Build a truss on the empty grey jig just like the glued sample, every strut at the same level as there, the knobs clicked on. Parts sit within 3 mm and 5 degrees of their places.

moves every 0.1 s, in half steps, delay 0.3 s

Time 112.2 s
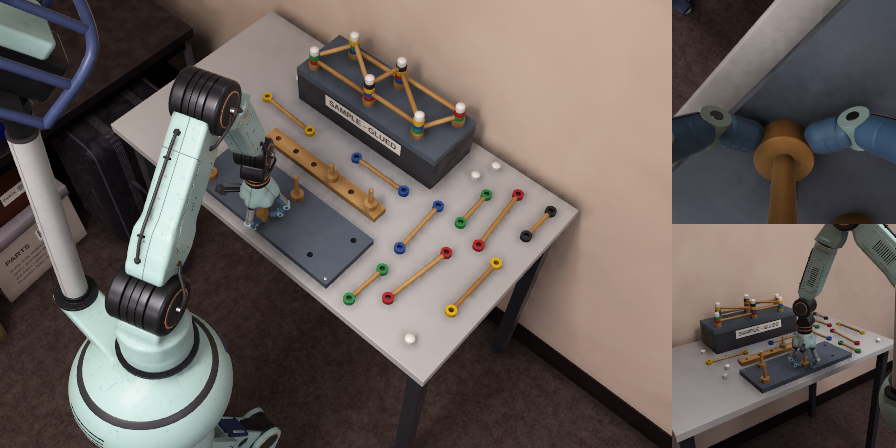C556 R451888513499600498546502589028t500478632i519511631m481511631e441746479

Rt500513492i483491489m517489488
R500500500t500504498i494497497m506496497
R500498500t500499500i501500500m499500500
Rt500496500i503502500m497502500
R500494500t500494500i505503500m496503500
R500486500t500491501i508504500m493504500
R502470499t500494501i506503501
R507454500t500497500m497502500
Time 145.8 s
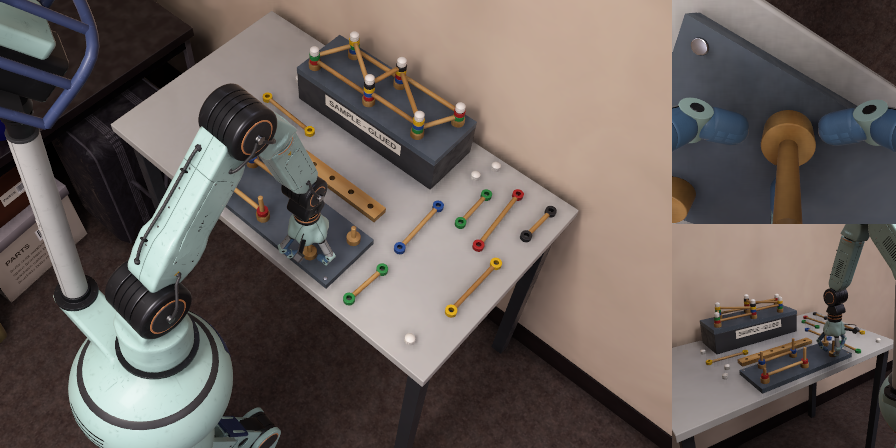C556 R481884486501600498426502567046t500469632i527516633m473515633e457741462

R575504453500504500500
R581510458501504502500
R577516466
R563520477500502500500
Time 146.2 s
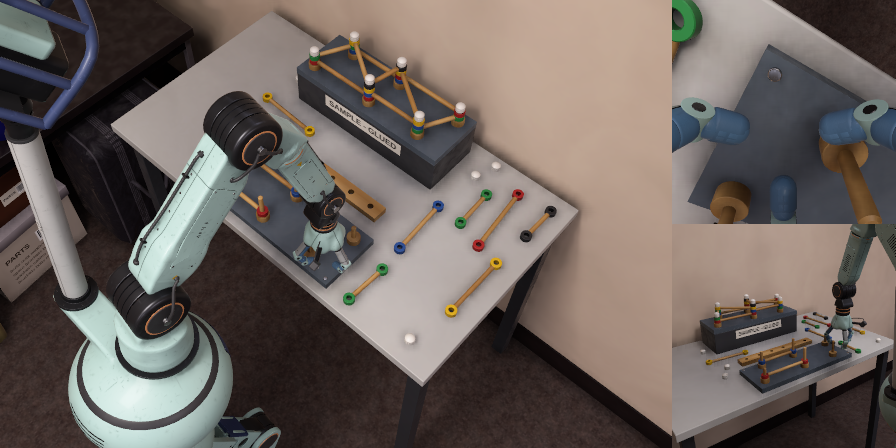C556 R492880477500600499427501569046t500469633i527516633m473515633e461740455

R547522486
R531524491
R516520495
R506512501
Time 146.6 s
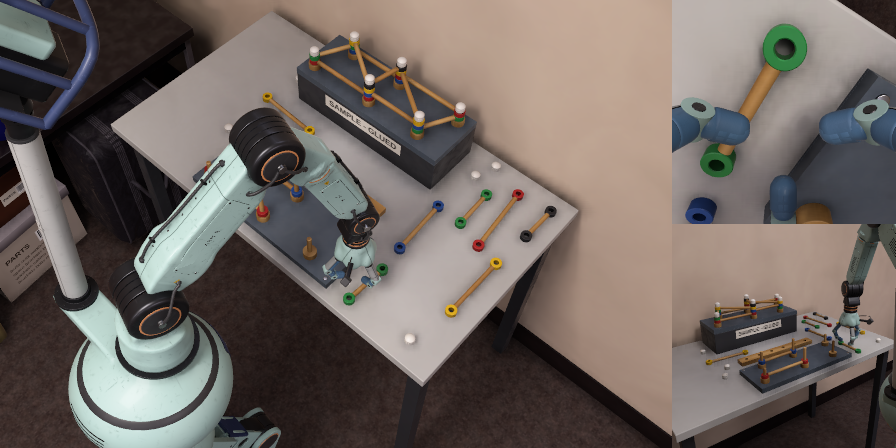C556 R508884470499600500429499570046t500469633i527516633m473515633e470745451

hold
R500502500
hold
R500500500
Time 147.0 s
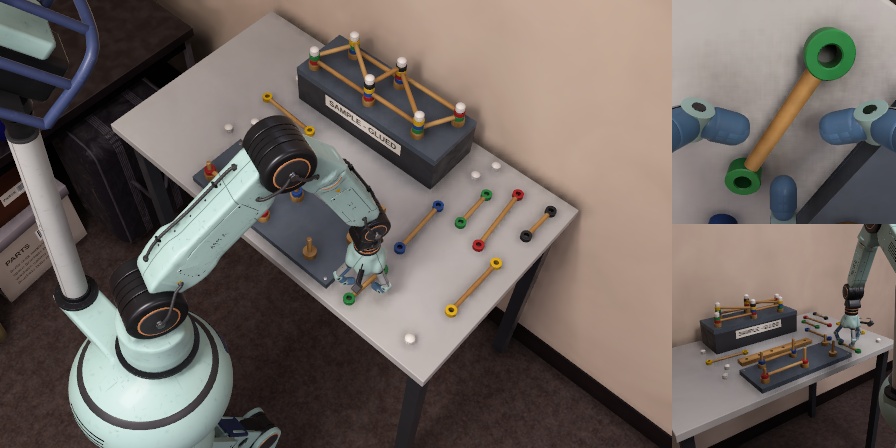C556 R513888469499600500429500570046t500469633i527516633m473515633e474749451

Ri499499500m501500500
R498508501502502499500t500510500i489494500m511494500
R497524500
R499528498t500512500i489494500m511494500
R500522500t500510500i489494500m511494500
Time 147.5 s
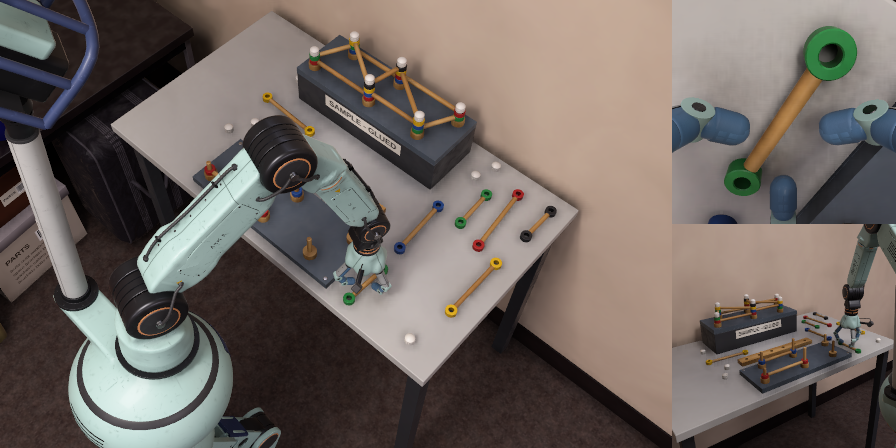C556 R513888469499600500429500570046t500469633i527516633m473515633e474750452

R500514500t500509500i495497500m505497500
Rt500508500i495497500m505497500
Rt500501498i495496496m506496496
Rt500508492i485490487m515490487
